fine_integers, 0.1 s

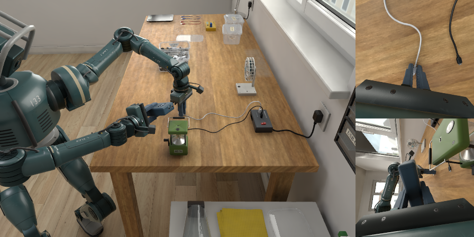R 333 397 152, -25 96 -14, 37 -4 -93, 30. L 283 583 17, 1 0 -100, 25 -97 0, 10. Camera 1038 -123 761, -60 53 -60, 69 73 -3
33334,39715,15191,-16343,-5153,-817,2971,28281,58275,1710,-31153,-4017,-205,975

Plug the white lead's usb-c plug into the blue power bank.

33330,39693,15256,-16317,-5148,-822,0,28757,57766,3710,-31214,-4026,-300,0
